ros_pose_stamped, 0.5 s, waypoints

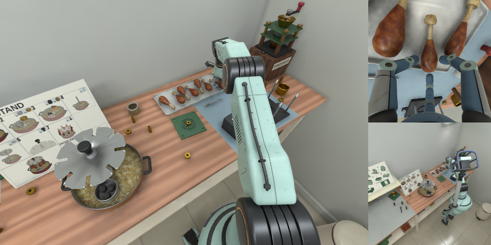R 584 -434 39, 4 -29 -96, -15 -95 28, 48, tips 0 -33 146, 27 16 146, -27 16 146. Base. Head -32 52. Camera 36 170 670, 52 -33 -79, -53 -85 0
pose: {position: {x: 0.5838, y: -0.4337, z: 0.0392}, orientation: {x: 0.987, y: -0.072, z: 0.031, w: 0.142}}
gripper: {position: 0.0477}
thumb: {thumb_x: 0.0000, thumb_y: -0.0332, thumb_z: 0.1463}
index: {index_x: 0.0270, index_y: 0.0155, index_z: 0.1459}
middle: {middle_x: -0.0270, middle_y: 0.0159, middle_z: 0.1459}
base: {forward: 0.0000, left: 0.0000, turn_left: 0.000}
head: {pan: -0.558, tilt: 0.907}

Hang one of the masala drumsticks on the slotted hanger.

pose: {position: {x: 0.5843, y: -0.4366, z: 0.0290}, orientation: {x: 0.987, y: -0.072, z: 0.032, w: 0.143}}
gripper: {position: 0.0527}
thumb: {thumb_x: 0.0000, thumb_y: -0.0328, thumb_z: 0.1466}
index: {index_x: 0.0283, index_y: 0.0160, index_z: 0.1468}
middle: {middle_x: -0.0281, middle_y: 0.0162, middle_z: 0.1468}
base: {forward: 0.0000, left: 0.0002, turn_left: 0.000}
